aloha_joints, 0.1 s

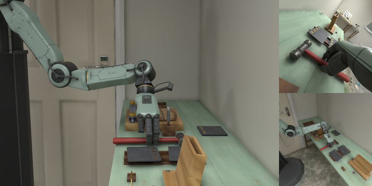R joints -37 31 69 -36 -88 72, 654 295 839, 0 0 -100, 80 -60 0, 17, tips 20 38 148, 31 73 150, 8 74 149, -13 52 67. Torso joints 664. Base. Camera 1588 -480 1210, -78 60 -16, 61 79 0
[-0.652, 0.534, 1.208, -0.621, -1.543, 1.250, 0.14, 0.020, 0.038, 0.148, 0.031, 0.073, 0.150, 0.008, 0.074, 0.149, -0.013, 0.052, 0.067, 0.664, 0.000, 0.000, 0.000]

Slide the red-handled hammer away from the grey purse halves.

[-0.630, 0.421, 1.397, -0.616, -1.595, 1.187, 0.02, 0.021, 0.056, 0.143, 0.029, 0.066, 0.147, 0.007, 0.066, 0.146, -0.013, 0.052, 0.067, 0.664, 0.000, 0.000, 0.000]
